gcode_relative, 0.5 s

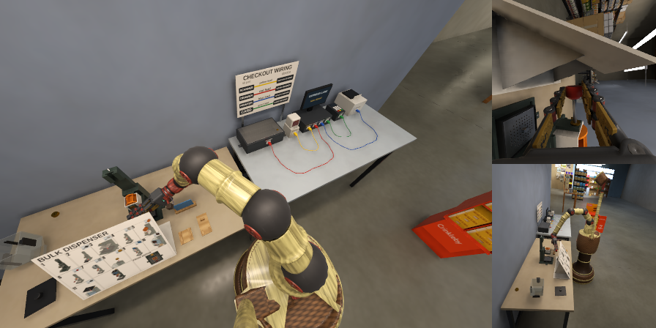R 432 607 921, -38 89 -25, -4 26 97, 34. Base. Camera 48 177 1717, 55 -17 -82, -29 -96 1

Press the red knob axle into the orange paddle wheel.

G91 G1 X12.3 Y1.6 Z-0.4 A0.0 B0.0 C0.0 S0.4
